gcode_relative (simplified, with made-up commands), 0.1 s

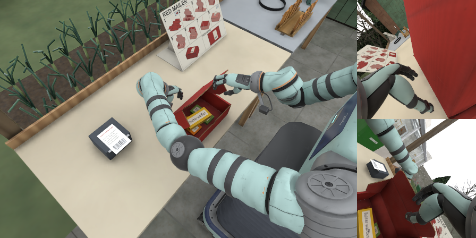R 397 -10 265, 46 -2 -89, 83 36 42, 30, tips 13 18 104, 18 60 105, 3 61 105. L 557 49 102, -11 -1 -99, -9 100 0, 70, tips 13 2 104, 18 -80 105, 3 -81 105. Base. Camera 197 457 829, 34 -42 -84, -75 -66 3

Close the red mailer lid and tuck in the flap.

T1 G91 G1 X2.5 Y5.8 Z4.8 A2.2 B-1.6 C-3.2 S30.3
T2 G91 G1 X-1.4 Y-1.7 Z-7.3 A0.0 B0.0 C-0.4 S70.2
